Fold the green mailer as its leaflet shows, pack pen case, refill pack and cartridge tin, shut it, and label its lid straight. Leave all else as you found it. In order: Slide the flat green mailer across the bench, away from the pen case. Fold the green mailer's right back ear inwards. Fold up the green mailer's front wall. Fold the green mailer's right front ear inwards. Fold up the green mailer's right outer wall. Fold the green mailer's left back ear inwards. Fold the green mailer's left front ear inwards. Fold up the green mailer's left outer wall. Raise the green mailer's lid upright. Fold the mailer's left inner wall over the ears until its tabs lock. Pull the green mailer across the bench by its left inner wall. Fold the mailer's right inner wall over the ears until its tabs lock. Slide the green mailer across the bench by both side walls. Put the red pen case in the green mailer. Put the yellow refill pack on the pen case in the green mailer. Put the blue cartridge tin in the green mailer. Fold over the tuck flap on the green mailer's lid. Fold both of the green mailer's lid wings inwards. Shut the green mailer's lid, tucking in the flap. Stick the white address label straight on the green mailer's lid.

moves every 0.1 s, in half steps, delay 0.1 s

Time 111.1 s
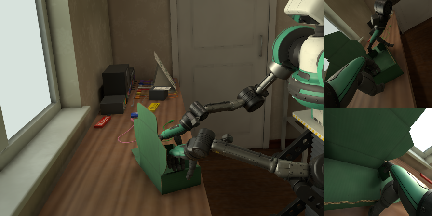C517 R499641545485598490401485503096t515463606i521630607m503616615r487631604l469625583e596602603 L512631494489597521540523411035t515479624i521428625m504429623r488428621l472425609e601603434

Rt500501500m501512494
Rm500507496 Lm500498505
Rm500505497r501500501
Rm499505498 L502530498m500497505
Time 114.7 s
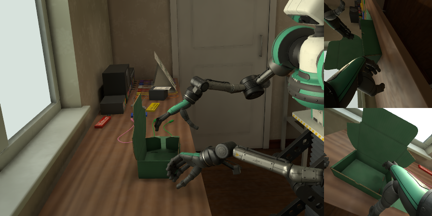C517 R509623564500597476400501503096t515464606i521630607m504630608r488631604l469625583e603593622 L505642497429567478530500405036t515479624i521428626m504428625r488428621l472425609e611607434

R504500500
L504498498
hold
L500500500
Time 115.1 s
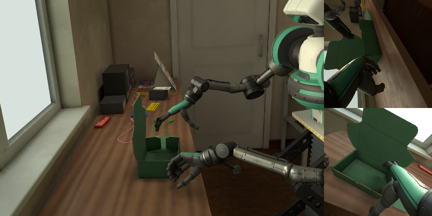C517 R510623564500597476400501503096t515464606i521630607m504630608r488631604l469625583e603593623 L505642497429567478530500405036t515479624i521428626m504428625r488428621l472425609e612607433

Rt500501501i500499501m500499501r499498502l500499501 L498500500t500501500i500499499m500498500r500498500l500499500
R506500500t500506506i500493506m500493506r499492506l502495507 L496468500t500504500i500496499m500496500r500496500l500496500
R514500500t500512510i500488510m500488510r500487510l503490511e508494510 L494424502500502500500i500496500
R518498500i500488509m500488509r500487510l502492509 L484420516500512500500
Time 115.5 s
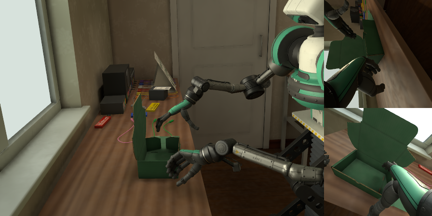C517 R511623564500597476400501503096t515467610i521626610m504626612r487626608l470622587e603593623 L505637497429567478530500404040t515481624i521425625m504425625r488425621l472423609e611607433

R518498500t500508506i500488509m500488509r500488508l501491508 L472448538500524498500
R510500502t500505503i500488508m500488508r500488507l500489509 L464474550500532496500
Rt500504502i500488507m500488506r500488505l500489508 L462484554500536496500e434470512
Rt500504502m500494503r500491503l500491506 L462488552500536498500
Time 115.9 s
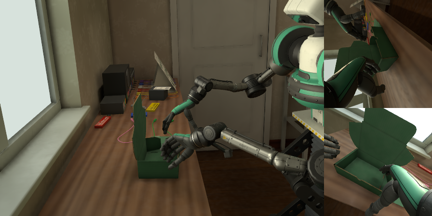C517 R514623564500597476400501503096t515478618i521611622m504611624r487610620l472609599e606592625 L498627506427568491511500401044t515482624i521423625m504424625r488424621l472421609e599601432

Rt500505503i500493502m500494501r500497501 L464488552502536498500
Rt500508504m500496500r500498500 L464506546502532500500
Rt500506503 L462534538502524504500
Rt500505502 L464566524502514504500
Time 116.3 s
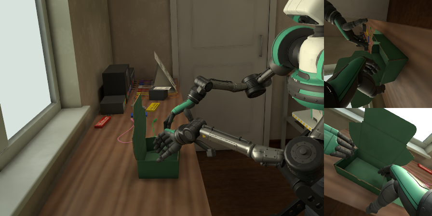C517 R513623564500597476400501503096t515485622i521602625m504603625r487604621l472602603e606592625 L490628517428569510487500401044t515482624i521423625m504424625r488424621l472421609e587595437

Rt500504501 L468588512500506504500
Rt500504501 L480570502
Rt500503501m500499500r500499500l500502499 L494532500
Rr500500501l500499501
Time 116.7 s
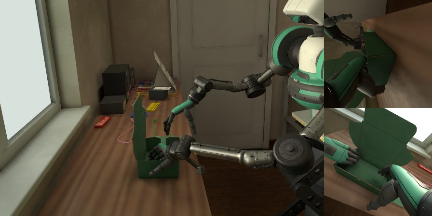C517 R513623564500597476400501503096t515491623i521602625m504602625r488603621l472602603e606592625 L484642520427567513482500402044t515482624i521423625m504424625r488424621l472421609e583596447

Rl500499501
L500498498t500499500i500501500m500501500r500501500l501501500
Lt500495500i500505500m500505500r500504500l501504500
Rm500501500 Li500505500
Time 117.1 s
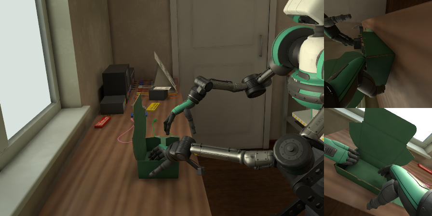C517 R513623564500597476400501503095t515492624i521602625m504602625r488603622l472601604e606592625 L484642520427567513482500402043t515482624i521424625m504425625r488424621l472422609e583596447

L500500500i500505500m500505500r500504500l500504500
Lt500497500i500505500m500505500r500504500l500504500
Lt500497500i500505500m500505500r500504500l500504500
Li500505500m500505500r500504500l500504500
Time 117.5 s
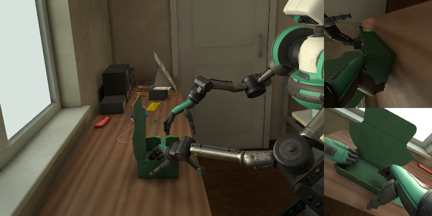C517 R513623564500597476400501503095t515492624i521602625m504603625r488603622l472601604e606592625 L484642520427567513482500402031t515477624i521431626m504431625r488430621l473427609e583596447

Lt500497500i500505500m500505500r500504500l500505500
Lt500497500i500505500m500505500r500504500l500505500
Lt500497500i500506500m500505500r500504500l500505500
Lt500497500i500506500m500505500r500504500l500505500
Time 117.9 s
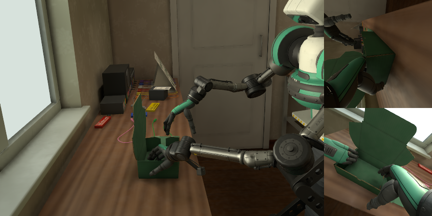C517 R513623564500597476400501503095t515492624i521602625m504603625r488603622l472601604e606592625 L484642520427567513482500402021t515474624i521437626m505438625r488435621l473433609e583596447

Lt500497500i500506500m499505500r500504500l500505500
Lt500496500i500506500m499505500r500504500l500506500
Lt500496501i500506500m500505500r500504500l500506500
Lt500496500i500506499m500505500r500504500l500506500
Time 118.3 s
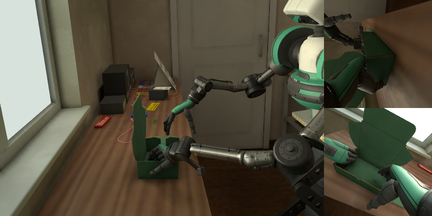C517 R513623564500597476400501503095t515492624i521602625m504603625r488603622l472601604e606592625 L484642520427567513482500402011t515470624i521444626m504444625r488440621l472440609e583596447

Lt500495500i500502499m500505500r500504500l500506500
Lt501491497i499506498m500502499r500508500l500507500
Lt502479492i499511495m501503497r500509500
Lt503470487i498517493m501506496
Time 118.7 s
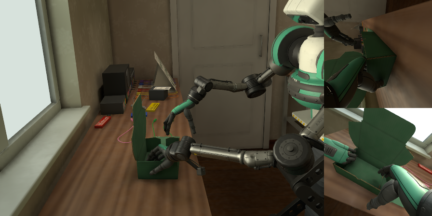C517 R513623564500597476400501503095t515492624i521602625m504603625r488603622l472601604e606592625 L484642520427567513482500402005t515467624i521447626m504447625r487448622l472448610e583596447

L500500500t503471487i498517492m501507496r501504498l501502499
Lt503471487i500519492m500508496r501505497l501503499
L500500500t503472488r501505498l501502499
Lt500472487r500503499
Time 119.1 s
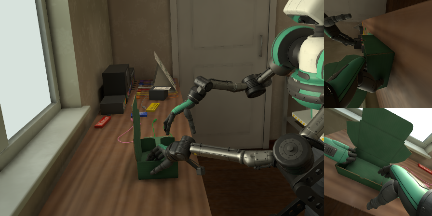C517 R513623564500597476400501503095t515492624i521602625m504603625r488603622l472601604e606592625 L484642520427567513482500402003t517466624i523447626m504448625r488449621l472450609e583596447

Lt501472488r501504498
hold
L510502486
L526502468502498500500
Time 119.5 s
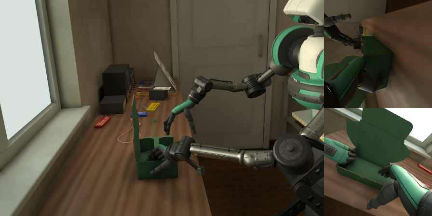C517 R513623564500597476400501503095t515492624i521602625m504603625r488603622l472601604e606592625 L484642520427567513482499402003t516465624i519446626m503448625r488449622l471450609e583596447

L536502458502496500500
L538502456500496500500
L538502456500496500500
R500500500 L538502456500494500500
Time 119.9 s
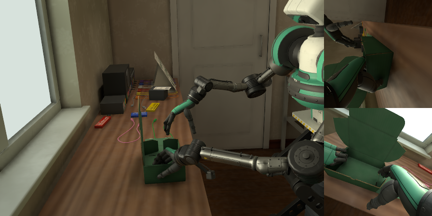C517 R513623564500597476400501503095t515492624i521602625m504603625r488603622l472601604e606592625 L492642511427567511485500401003t516465624i519446626m503448625r488449621l471451609e590598438

L538502456
L538502456500496500500
L538502456502496500500t501472488i500520491
L538502456502496500500
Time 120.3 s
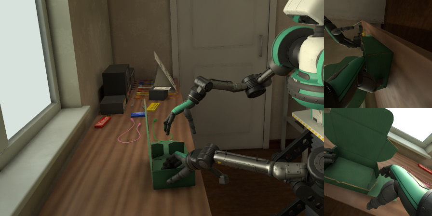C517 R513623564500597476400501503095t515492624i521602625m504603625r488603622l472601604e606592625 L500642501426567508488500401003t516465624i519446626m503448625r488449621l471451609e598598428

L526502468500496500500
L512502486
hold
hold
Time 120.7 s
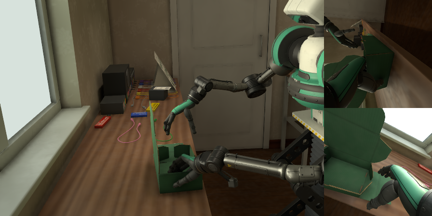C517 R514623564500597476400501503095t515492624i521602625m504603625r488603622l472601604e606592625 L504642496426567507490500400003t516466624i523447626m503448625r488449621l472450609e604596422

R476514502500494500500
R454530502500488500500
R450540502500488500500r500500499
R456546500500490500500
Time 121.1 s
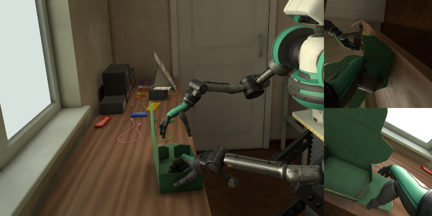C517 R507627564502597476400501497095t515492624i521602625m504603625r488603622l472601604e603593623 L504642496426567507491500400003t516466624i523447626m503448625r488449621l472450609e604596422

R476554494 Lt499472488m501507497l502501500
R494554484500498502500
R504538464
R506518446
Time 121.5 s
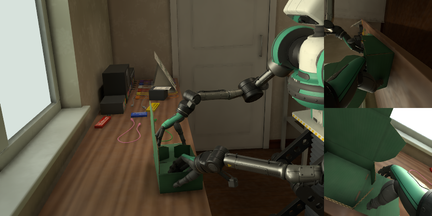C517 R503638562503597476400501493095t515492624i521602625m504603625r488603621l472601604e600595618 L504642496426567507490500400003t516466624i523447626m504448625r488449621l473450609e604596422

R506506436
R506500432
R508498430
R508498432t505499500i502501500
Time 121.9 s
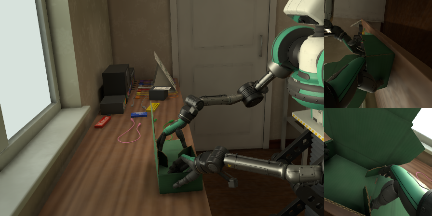C517 R504639548502597477400501493094t511492624i519600625m504602625r488603621l472601604e598599611 L504642495426567507491500400003t516467624i522448626m504449625r488449621l473450609e604596422

R504498458t506498500i502501500
R500500490i501501500
R496500530t503498500
R494496562i499500500
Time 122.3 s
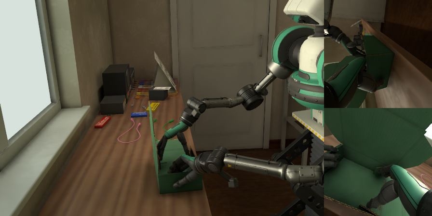C517 R505639544502597476400500493095t517492624i522602625m504602625r488603621l472601604e597600608 L504642495426567507491500400003t516466624i523448626m504448625r488450621l473450609e604596422

R494486572t500498499e512478546
R494476566
R496480538t498499499i500501500
R498492512t498500500
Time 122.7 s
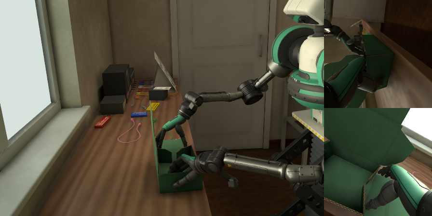C517 R504636556502597476400500494096t517491624i521602625m504603625r488603621l472601604e599597615 L504642496426567507491500400003t516467624i523448626m504448625r488450621l473450609e604596422

Lm501505497
Rt499501501
hold
hold
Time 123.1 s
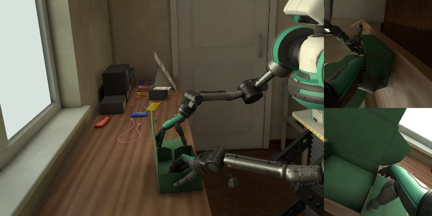C517 R504636557502597476400500493096t515491624i521602625m504603625r488603621l472601604e599596616 L504642496426567507491500400003t516466624i523448626m505448625r488450621l473450609e604596422

hold
R498500500
hold
hold
hold
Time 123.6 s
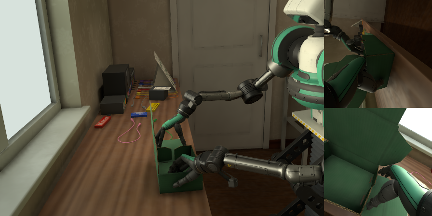C517 R503636557502597476400501493096t515492624i521602625m504603625r488603621l472601604e599596616 L504642496426567507491500400003t516466624i523448626m505448625r488450621l473450609e604596422

R502458528500498500500t500505500i500495500m500494500r500493500l500495502
R506424560500492502500t500511500i500490500m500488500r500488500l500491504
R514436578504472506500t500511500i500489500m500488500r500487500l500489504
R520470582506450508500i500490500m500488500r500487500l500494502
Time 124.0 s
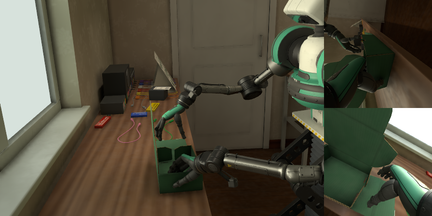C517 R504626565502597477401499488079t515500626i521594626m504594625r488594621l473592608e600593621 L504642496426567507491500400003t516466624i523448626m505448625r488449621l473450609e604596422

R520492582506442510500t500505499i500490500m500495500r500494500l500496500
R518504578506442510500i500497500m500495500r500496500l500499499
R520510574506440510500t500504500i500497500m500496500l499501499 L502502500500504500500
R522510572506440510500t500504500m500497500l499503498 L504502500500510500500
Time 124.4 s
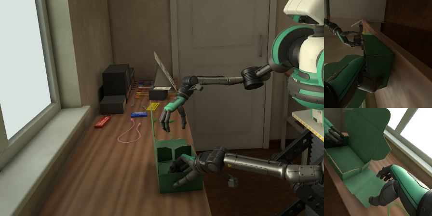C517 R509625583504599483415495448064t515506625i521585626m504585625r488585621l474583611e605584632 L504642496426567507490500400003t516466624i523448626m505448625r488450621l473450609e604596422

R522510572506440510500t499500500i500501500m499500500l499503498 L504502498500512500500
R520510570506440512500t500504500i500498500m500499500l499503498 L504502498500510500500
R520510570506440512500t500502500i500499500l499506498 L504502500500506500500
R520516570508442510500t500504500l499503498 L502502500
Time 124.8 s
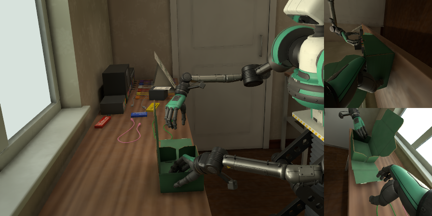C517 R514627599502599489446492416059t515509625i521584626m504583625r488584621l474582611e606581634 L505642496427567512483500401003t516466624i523448626m505448625r488450621l473450609e603595421

R514538562508446510500t500509500i500496500m500497500l499503498 Li497520490m500504498l502501499
R506564546506454508500t500500499i501500500m500501500l499502499
R498586506504472504500t500498500m500501500l499503498
R492592472i500502500l499504498
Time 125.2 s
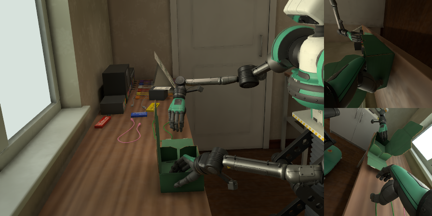C517 R516637611499600493481493402053t515514624i521582626m504582625r488584621l474582611e600582630 L505642496427567513483500401003t515466624i520448626m505448625r488449621l473450609e603595421

R494560472l499504498
R498520488l499504498 Lt501471488m500505498l502500500
Rl499503498
Rl499503498
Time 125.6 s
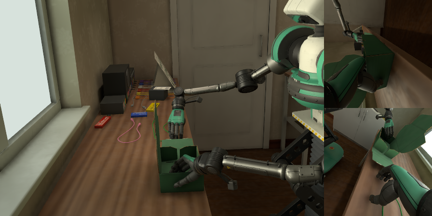C517 R515648606499600494483494402057t515511625i521583626m504583625r488584621l474582611e597586625 L505642496427567513483500401003t515466624i520447626m504448625r488449621l473450609e603595421

R500500498498500500500l499503498
R502494486482500504500l499504498
R506488470464500506500l499504498
R504484468454500508500l499504498
R502480470452500510500
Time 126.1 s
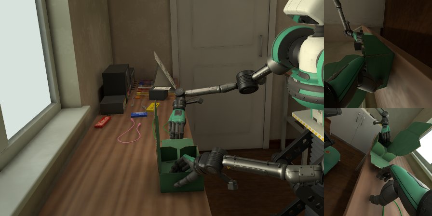C517 R516646602497598481483481403057t515510625i521583626m504583625r488584621l474582611e598588624 L505642496427567513483500401003t515466624i520447626m504448625r488449621l473449609e603595421

R500470466460500508500l499503498 Lr501505497l500500499
R500462458472500504500l499503498
R500458454484500502500l499503498e514506504
R502458450490500502500m500502501l499504498 Li499519491r500504498l500499500
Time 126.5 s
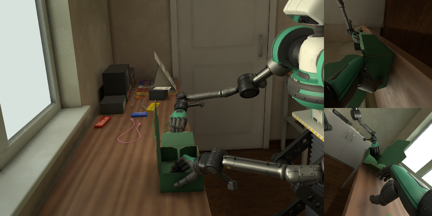C517 R516640594492588454485453413057t515511625i521583626m504582625r488584621l474582611e599591621 L505643496427567513483500401003t515466624i520448626m504448625r488449621l473449609e603595421

R502460448492500500500l499504498
R500464446492500500500m500501500l499504498
R500470442l499504498
R500476440l499503498
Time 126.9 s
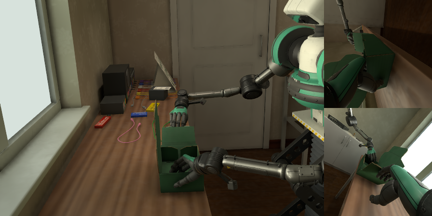C517 R516631582491585448485447416058t515511625i521583626m504584626r488584621l474582611e602593622 L505642496427567513483500401003t516466624i523448626m504448625r487449621l473448609e603595421

R500482438l499503498
R500486436l499503498
R498490434500498500500l499504498
R498494434500494500500m499500500l499504498e484504484
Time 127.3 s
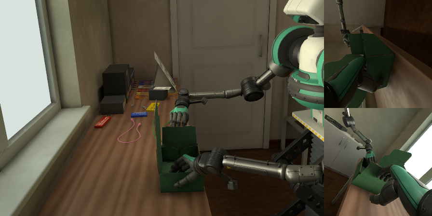C517 R516627568491585448485447417057t515511625i521583626m504583625r488584621l474582611e603595620 L505642496427567513483500401003t516467624i523448626m504448625r487449621l473448609e603595421

R496500438500488500500l499504498
R494512444498482500500
R492534456492480502500l499503498
R492550468492482502500i500505500m501500500l499503498
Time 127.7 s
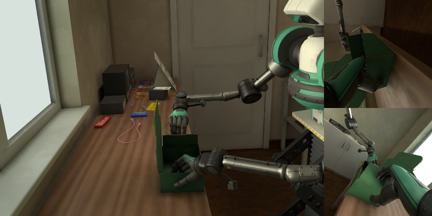C517 R515627555496584447492447416055t515511625i521579626m503583625r488584621l474582611e597596614 L505642495427567513483500401004t516467624i523448626m504448625r487449621l473448609e603595421

R496540476506490500500i500505500l499503498
R500520482518496500500i500501500l499504498
R500508490516500500500l499504498
Ri500499500l499504498
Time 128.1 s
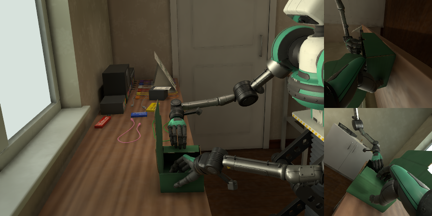C517 R514635549500586449500449414058t515511625i521584626m504583625r488584621l474582611e592596608 L505642495427567513483500401004t516467624i523448626m504448625r487449621l473448609e603595421

Rl499504498
Rl499503498
R502502500t500502500i500498500r500497500l499506498
R508504496504504500500t500505500i500495500r500495500l499504498
R514508490510510498500r500495500
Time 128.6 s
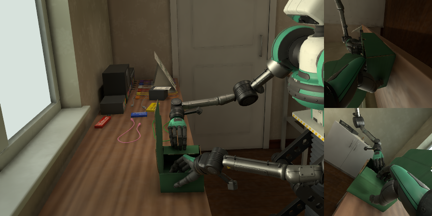C517 R514635549499587451500451413057t515511625i521583626m504583625r488584621l474582611e592596609 L505642495427567513483500401004t516467624i523448626m504448625r487449621l473448609e603595421

R512510492520508498500t500504500i500501500r500495500l499503498
R506510496528502498500t500504500r500495500l499503498
R500510498532498498500t500504500r500495500l499503498 Lt502470487i496519491m500504498r501505497
R500510498532498500500t500504500r500500501l499508498
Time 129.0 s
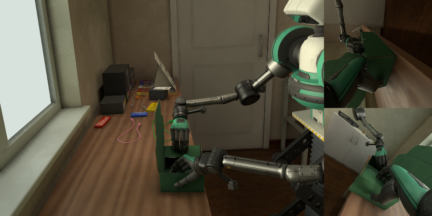C517 R516637548499594466495466406051t515517625i521582626m504583625r488577621l474583611e593595612 L505642496427567513483500401004t516467624i523448626m504448625r487449621l473448609e603595421

R500510500530496500500t500504500r500501500
R502512502528496498500t500504500
R502512504526494498500t500504500
R502510506524494498500t500504500
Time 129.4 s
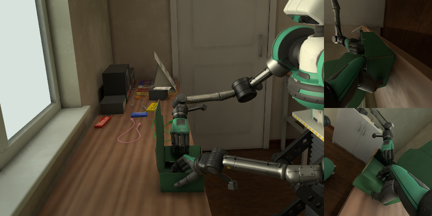C517 R516639549499599485497485401047t515521625i521583626m504583625r488577621l473590609e590593612 L505643496427567513483500402004t515467624i520448626m504448625r487449621l472448609e603595421

R500506506518494500500t500504500
R502506506512494500500t500504500
R502504508506494500500t500503500
R500504510t499503500i501500500
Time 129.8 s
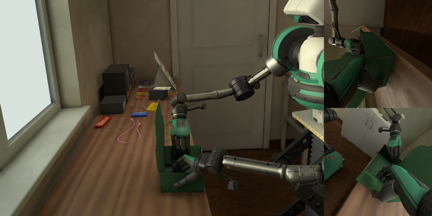C517 R517641551500600499501499400042t516526625i521584626m504583625r488577621l473591609e588591611 L505643496427567513483500402004t515466624i520448626m504448625r487448621l472448609e603595421

R500502510t499504500
R500500510i500501500r500500501
R500502508490500500500t500504500
R500502506480500500500r500499500
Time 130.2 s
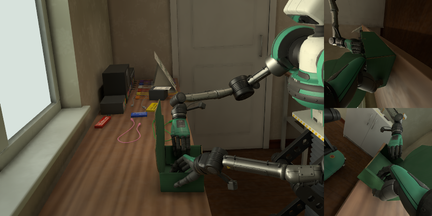C517 R517641553500600500503500400040t515530625i521586626m504584625r487579622l473591609e588590612 L505643496427567513482500402004t515466624i520448626m504447625r487448621l472448609e603595421

R500502508478500498500t500503500i500501500r500499499
R498502506480500498500t500503500
R498500504486500500500t500503500m500499500r500499500
Rt500503500m500499500r500499500
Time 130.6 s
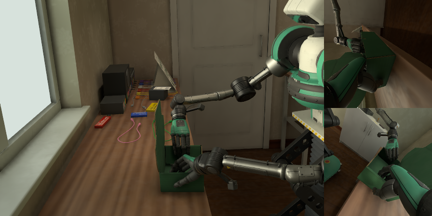C517 R517642553501599485503485401037t515534625i521587626m504585625r487580622l473591609e590592612 L505643496427567513482500402004t515466624i520448626m504447625r487448621l472448609e603595421

Rt500503500r500499500
Rt500504500m500499500r500499500
hold
Rt500504500m500499500
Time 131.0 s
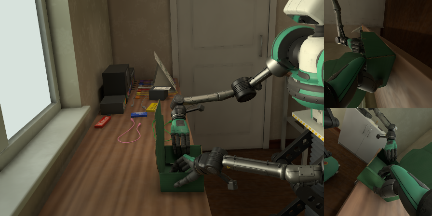C517 R517641553501598483504483402034t515537625i521587626m504585626r487581622l473591609e590593612 L505642496427567513482500402004t515466624i520448626m504447625r487448621l472448609e603595421

Ri500493500m500493500r500493500l498502499
Ri501486501m500487500r500488500l495494502
Ri502485500l498483504
Rt500504499i503483498m500493500r500493500l498483503
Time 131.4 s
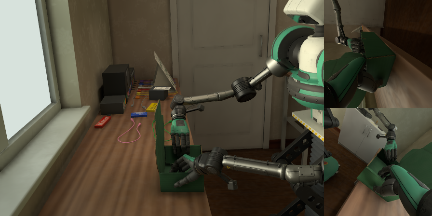C517 R517641553501598483503483402027t515539625i521582626m504581626r487577622l471588610e590593612 L505642496427567513483500402004t515466624i520448626m504447625r487448621l472448609e603595421

Rt500505498i502482497m500499500r500498500l498487502
Rt500502499i501482496m500496499r500496500l499492500
Ri499483496l500493500
Rt500503499
